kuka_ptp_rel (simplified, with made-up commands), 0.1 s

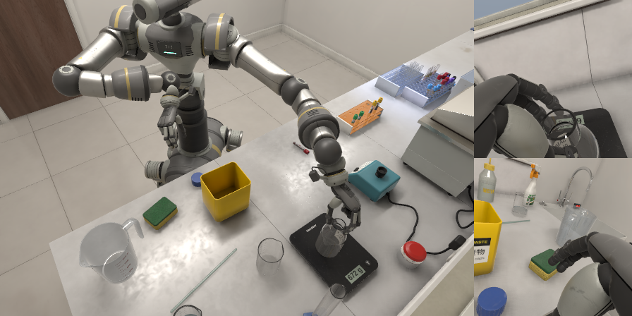R joints 100 13 -100 131 -151 98 -47, 463 100 145, 29 37 -88, 95 -17 24, 64, tips 12 1 104, 20 78 106, 6 78 105, -9 34 56, -18 33 50. L joints 76 59 -51 53 47 -53 64, 708 617 143, 42 -12 -90, -46 -88 -9, 33, tips 15 -15 104, 23 -62 106, 2 -60 105, -8 -36 47, -18 -35 42. Torso joints 247. Camera 1164 399 857, -67 -9 -74, -16 99 2

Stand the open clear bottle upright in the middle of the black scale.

R: GRIP(64.9)
L: PTP_REL {A1 0.15, A2 -0.07, A3 0.03, A4 -0.25, A5 0.07, A6 0.00, A7 -0.26}
L: GRIP(41.9)
L: SET_thumb({thumb_x -1.1, thumb_y 4.3, thumb_z -0.3})
L: SET_index({index_x -1.1, index_y -3.2, index_z 0.0})
L: SET_middle({middle_x 0.8, middle_y -4.1, middle_z 0.0})
L: SET_ring({ring_x 0.1, ring_y 1.2, ring_z 2.1})
L: SET_little({little_x -0.3, little_y 1.0, little_z 2.0})
